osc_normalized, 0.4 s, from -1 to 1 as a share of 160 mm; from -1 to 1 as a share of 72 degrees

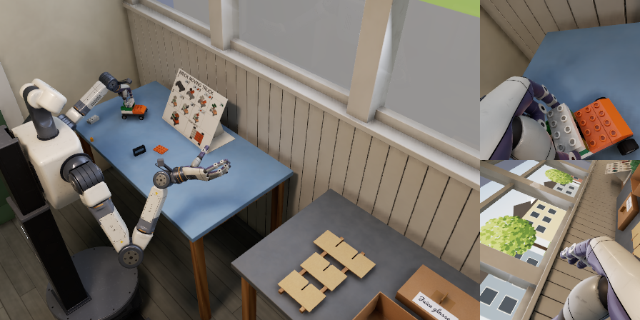R 480 -471 367, 93 -1 36, -2 -100 1, 96, tips 15 -12 123, 21 106 124, 4 106 125, -13 107 122, -28 104 102. L 630 487 92, 11 -14 -98, -74 -68 1, 38, tips 15 -12 125, 15 -85 126, 6 -45 63, -10 -43 56, -22 -42 51. Base. Camera -289 -1476 1410, 51 57 -65, 74 -67 -2

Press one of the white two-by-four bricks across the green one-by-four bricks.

[0.000, 0.000, 0.000, 0.000, 0.000, 0.000, -1.00, 0.000, 0.000, 0.000, 0.000, 0.000, 0.000, 0.000, 0.000, 0.000, 0.000, 0.000, 0.000, 0.000, 0.000, 0.000, 0.000, 0.000, -0.039, 0.000, 0.000, 0.000, 0.54, 0.023, -0.129, -0.045, 0.013, 0.133, -0.039, 0.000, 0.000, 0.000, 0.000, 0.000, 0.000, 0.000, 0.000, 0.000, 0.000, 0.000, 0.000]
